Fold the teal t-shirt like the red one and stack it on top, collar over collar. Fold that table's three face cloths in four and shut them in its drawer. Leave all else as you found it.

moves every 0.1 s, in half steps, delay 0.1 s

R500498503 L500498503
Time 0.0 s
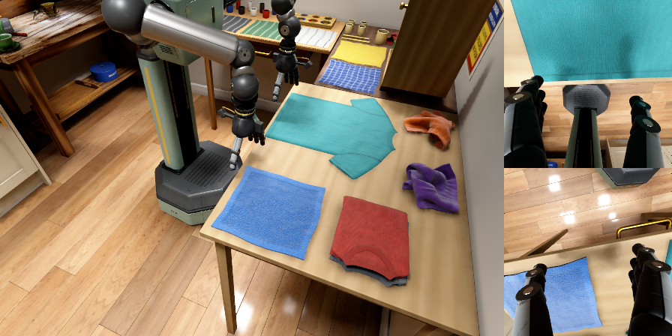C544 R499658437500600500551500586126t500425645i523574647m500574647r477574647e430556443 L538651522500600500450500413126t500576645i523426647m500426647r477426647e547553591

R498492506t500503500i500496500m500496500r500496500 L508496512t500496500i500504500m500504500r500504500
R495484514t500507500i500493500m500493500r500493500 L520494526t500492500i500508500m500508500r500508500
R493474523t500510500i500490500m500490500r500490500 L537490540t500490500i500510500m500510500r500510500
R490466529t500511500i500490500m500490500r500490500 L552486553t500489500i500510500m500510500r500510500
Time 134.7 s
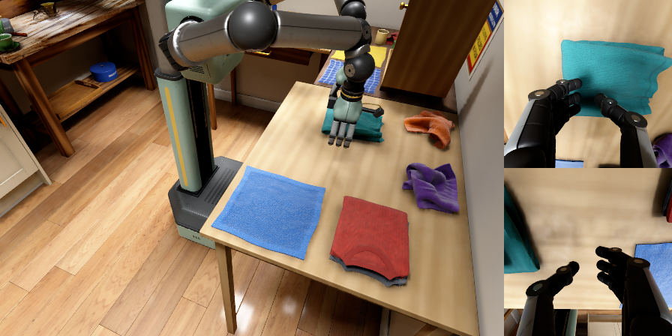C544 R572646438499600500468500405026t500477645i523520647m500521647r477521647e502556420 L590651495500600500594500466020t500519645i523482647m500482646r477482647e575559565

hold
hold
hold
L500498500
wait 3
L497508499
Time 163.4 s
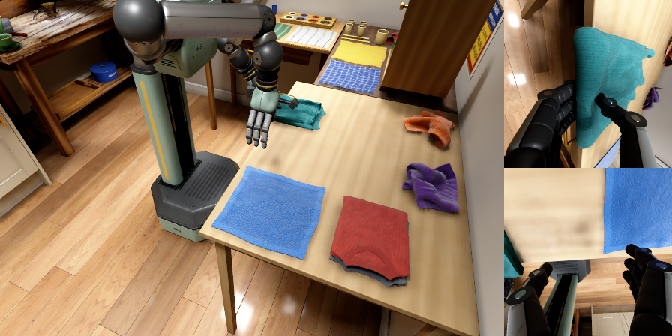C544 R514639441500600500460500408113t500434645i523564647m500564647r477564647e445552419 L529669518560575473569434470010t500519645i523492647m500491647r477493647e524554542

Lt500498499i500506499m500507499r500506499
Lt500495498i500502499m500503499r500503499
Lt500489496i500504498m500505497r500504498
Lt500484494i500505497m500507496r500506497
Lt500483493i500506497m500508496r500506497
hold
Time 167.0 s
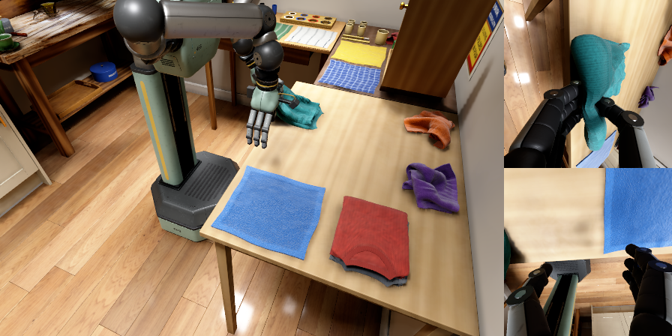C544 R514639441500600500460500408113t500434645i523564647m500564647r477564647e445552419 L531656517557578475572438469004t500515645i523500645m500494647r477500645e527543556

L518440491504500510500e524470584
L523442491505500511500e519476580
L527444490505500511500e516482572
L529444489505500511500e511486564
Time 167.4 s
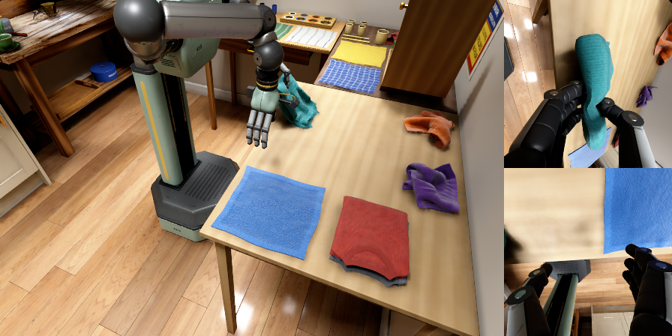C544 R514639441500600500460500408113t500434645i523564647m500564647r477564647e445552419 L535643515551583478576445467004t500515645i523501645m500493647r477500645e531536573

L530446488505500511500
L533448489505500511500
L537452487506500513500
L540454485506500513500
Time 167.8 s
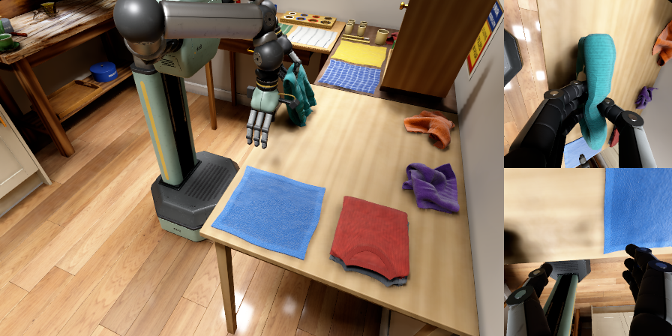C544 R514639441500600500460500408113t500434645i523564647m500564647r477564647e445552419 L542632512543588481581453465004t500515645i523501645m500493647r477500645e533533585

L542456484506500513500
L542456484506500513500
L542456484506500513500
L542458484506500513500
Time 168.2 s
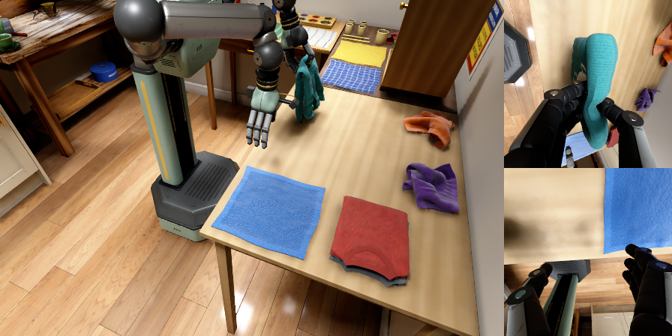C544 R514639441500600500460500408113t500434645i523564647m500564647r477564647e445552419 L551622508533593485585464463004t500515645i523501645m500493647r477500645e534533589

L543458483506500513500e491494477
L543460483506500513500
L542462484505500511500
L532472487504500507500
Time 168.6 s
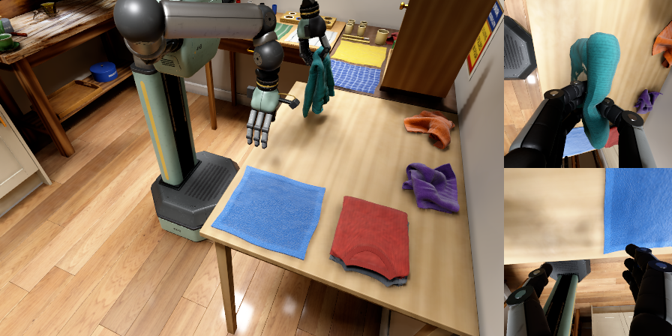C544 R514639441500600500460500408113t500434645i523564647m500564647r477564647e445552419 L561614504523597490589475461004t500514645i523501645m500493647r477500645e532532585

L523480491503500505500
L511488498
hold
hold
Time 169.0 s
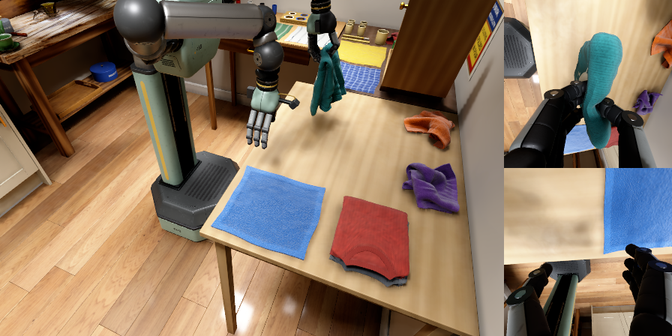C544 R514639441500600500460500408113t500434645i523564647m500564647r477564647e445552419 L565610502519598491589479461004t500514645i523501645m500493647r477500645e531532580

hold
hold
hold
B501498499
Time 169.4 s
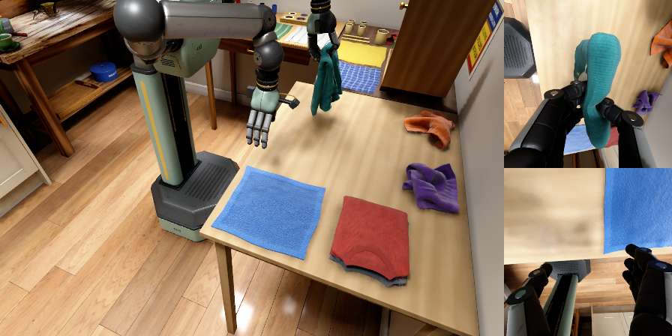C544 R514639441500600500460500408113t500434645i523564647m500564647r477564647e445552419 L565610502520598491589479461004t500514645i523501645m500493647r477500645e531532581

B504491496
B509482492
B513474487
B517466483
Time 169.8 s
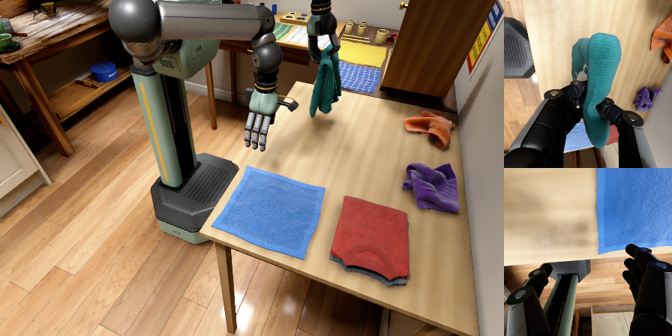C544 R512639435500600500458500409113t500434645i523564647m500564647r477564647e444552415 L565610495519598490589478459004t500514645i523501645m500493647r477500645e531532575

B521458480
B524451477
B526447474
B527444473
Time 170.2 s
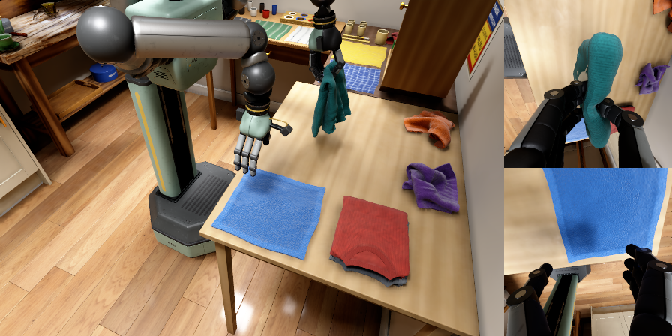C544 R505639408500600500452500412113t500434645i523564647m500564647r477564647e436552394 L561610464519598490586479454004t500514645i523501645m500493647r477500645e533532549

B528441471
B528439470
B529438470
B529439471
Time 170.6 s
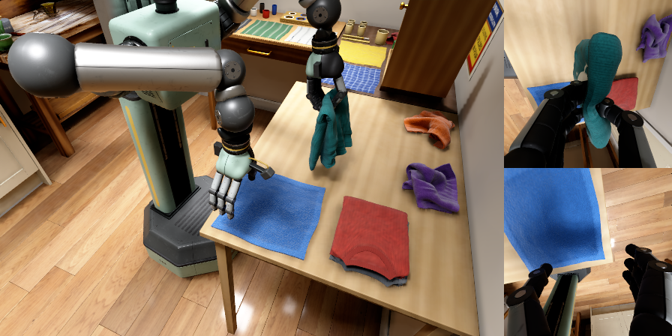C544 R492639373500600500445500417113t500434645i523564647m500564647r477564647e422552366 L553610424518598488581479446004t500514645i523501645m500493647r477500645e533532513

B528442472
B526446474
B523452477
B521457479
